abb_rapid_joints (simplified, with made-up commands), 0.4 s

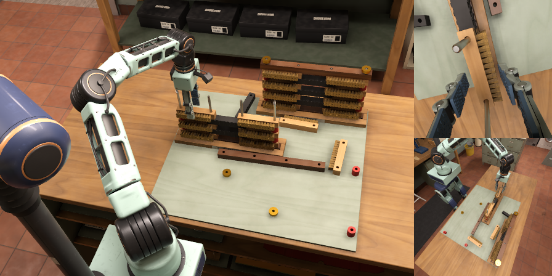R joints -43 60 -62 80 53 72 67, 610 87 1004, 1 0 -100, -100 0 -1, 52. Torso joints 428. Base. Camera -403 -382 2131, 60 26 -76, 27 -96 -11
MoveAbsJ [-42.9,59.5,-62.1,79.6,53.2,71.8,66.8], v10, fine, tool0;
g_MoveTo 52.5;
Set_torso [427.7];
Set_base [0.0,0.0,0.0];

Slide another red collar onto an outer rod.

MoveAbsJ [-38.4,51.9,-62.7,75.9,47.2,79.5,50.0], v300, fine, tool0;
Set_base [-0.1,0.1,0.0];
